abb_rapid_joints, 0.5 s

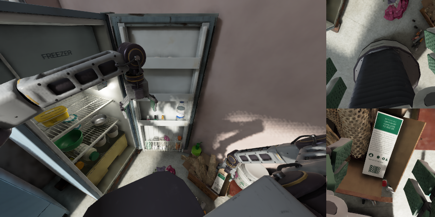R joints 18 79 -78 80 85 -30 69, 271 -620 286, -1 0 -100, -91 -41 1, 84. L joints 100 9 -79 86 -81 103 -102, 499 -94 889, 0 0 -100, 0 -100 0, 112. Torso joints 89. Head -23 36. Camera 105 -38 1189, 74 -32 -59, -39 -92 0
T_ROB_R: MoveAbsJ [17.8,78.6,-78.3,80.1,85.0,-29.8,68.7], vmax, fine, tool0;
T_ROB_R: g_MoveTo 83.9;
T_ROB_L: MoveAbsJ [99.6,9.4,-79.1,85.9,-81.3,102.9,-101.6], vmax, fine, tool0;
T_ROB_L: g_MoveTo 112.0;
Set_torso [89.3];
Set_head [-23.1,36.0];

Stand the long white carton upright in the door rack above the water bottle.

T_ROB_R: MoveAbsJ [16.7,73.0,-78.0,72.8,87.1,-28.4,65.0], vmax, fine, tool0;
